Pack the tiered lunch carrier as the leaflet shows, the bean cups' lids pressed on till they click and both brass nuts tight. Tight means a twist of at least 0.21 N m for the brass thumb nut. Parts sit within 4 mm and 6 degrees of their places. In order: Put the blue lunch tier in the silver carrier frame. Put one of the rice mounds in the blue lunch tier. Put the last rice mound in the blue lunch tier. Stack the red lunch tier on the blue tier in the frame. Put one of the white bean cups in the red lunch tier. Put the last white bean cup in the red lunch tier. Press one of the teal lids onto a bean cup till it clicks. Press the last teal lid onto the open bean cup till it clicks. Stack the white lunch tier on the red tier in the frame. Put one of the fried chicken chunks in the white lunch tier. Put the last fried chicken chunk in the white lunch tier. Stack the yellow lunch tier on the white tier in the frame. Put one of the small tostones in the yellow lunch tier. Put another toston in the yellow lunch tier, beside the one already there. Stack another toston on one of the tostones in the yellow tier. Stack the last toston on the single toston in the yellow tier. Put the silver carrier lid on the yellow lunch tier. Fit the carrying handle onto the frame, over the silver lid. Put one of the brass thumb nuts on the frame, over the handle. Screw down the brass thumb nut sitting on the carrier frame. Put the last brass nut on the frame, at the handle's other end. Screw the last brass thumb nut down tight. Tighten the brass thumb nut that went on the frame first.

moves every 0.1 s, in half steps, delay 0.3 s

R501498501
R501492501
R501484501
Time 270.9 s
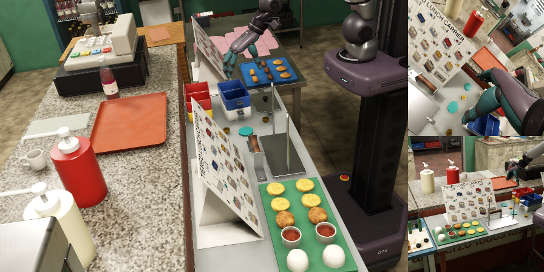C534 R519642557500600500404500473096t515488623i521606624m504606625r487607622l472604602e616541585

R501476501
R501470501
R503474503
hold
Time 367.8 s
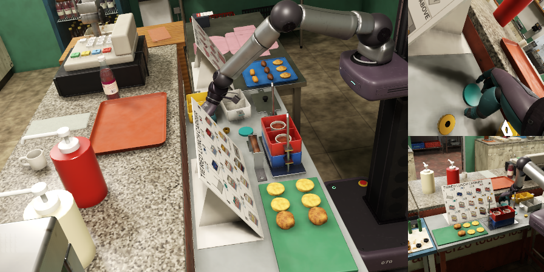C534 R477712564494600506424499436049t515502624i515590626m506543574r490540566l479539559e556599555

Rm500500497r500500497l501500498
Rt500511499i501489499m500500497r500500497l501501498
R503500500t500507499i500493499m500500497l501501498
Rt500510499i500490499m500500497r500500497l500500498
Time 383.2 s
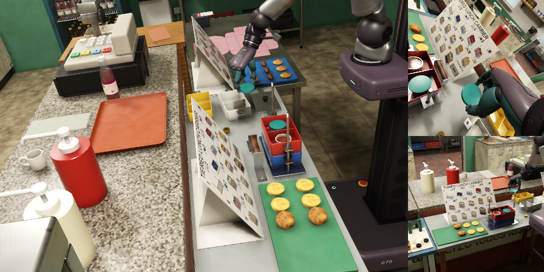C534 R520657559502600497423499437036t515511624i515579625m506545563r490542556l478542551e599551555

R569508382500504500500
R569524382500504500500
R567542386500504500500e528500483
R562560393500504500500e507508469
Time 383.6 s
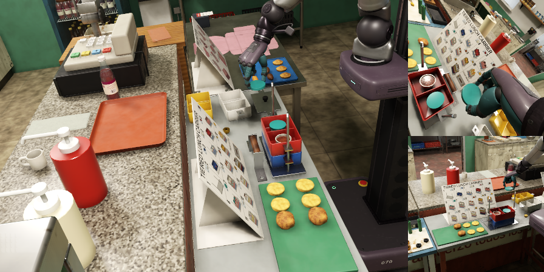C534 R529650543502600497421500439036t515511624i515579625m506545563r490542556l478542551e615545557

R555580405e484516455
R547598423500504500500e462526443
R535610447e452538422
R526608469
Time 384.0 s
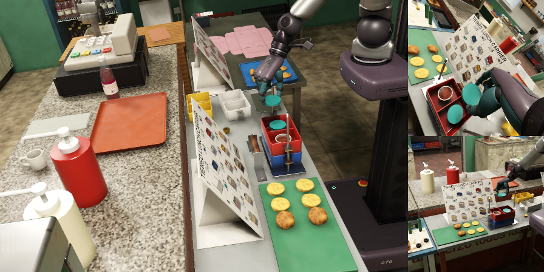C534 R539657524502600497420500440036t515511624i515579625m506545563r490542556l478542551e621544556

R514588485
R506560495
R503532500
R501514501
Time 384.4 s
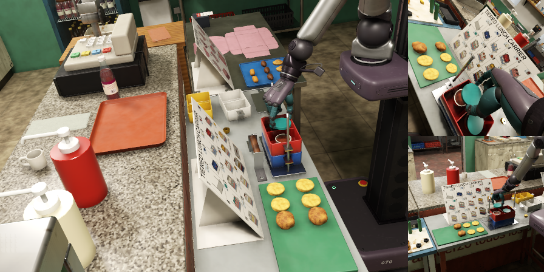C534 R545674515503600497419500441036t515511624i515579625m506545563r490542556l478542551e615549544

hold
hold
hold
hold
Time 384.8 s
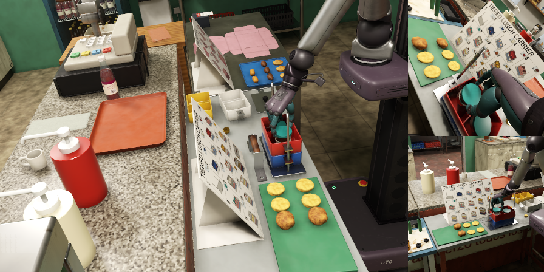C534 R545680514502600497419500441036t515511624i515579625m506545563r490542556l478542551e611554536

R503502503
R503506503
R503508503
R503510503
R503510503
R503512503
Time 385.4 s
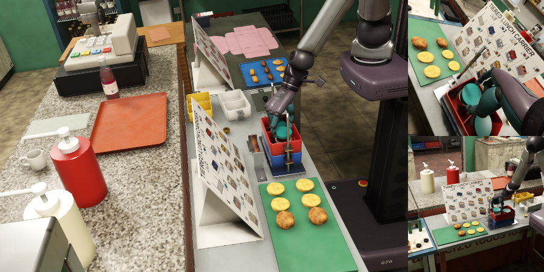C534 R545680514502600497419500441036t515511624i515579625m506545563r490542556l478542551e611555535

R503512503
R501512501
R501512501
R501510501
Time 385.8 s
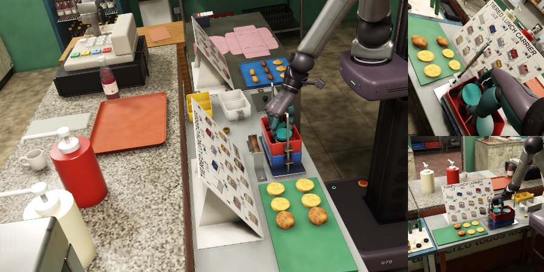C534 R545682514502600497419500441036t515511624i515579625m506545563r490542556l478542551e611556533

R501512501
R501512501
R501512501
R503510503
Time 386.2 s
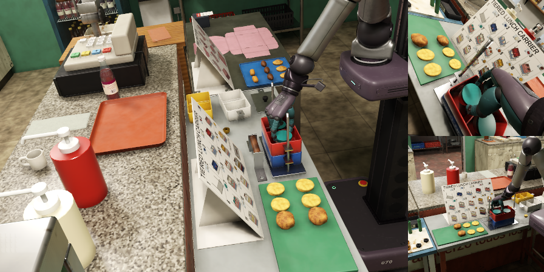C534 R545685514502600497419500441036t515511624i515579625m506545563r490542556l478542551e610558531

R503512503
R503512503
hold
R501508501
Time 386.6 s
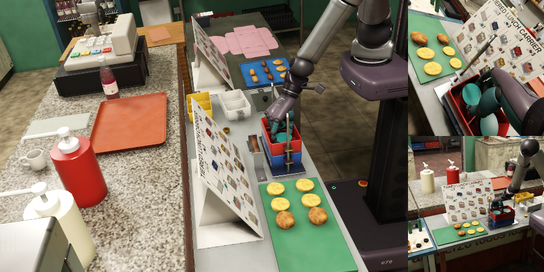C534 R545687514502600497419500441036t515511624i515579625m506545563r490542556l478542551e609560529

hold
hold
R503504503t500511500i501489499r500501500
R503502503t500505500i500495500
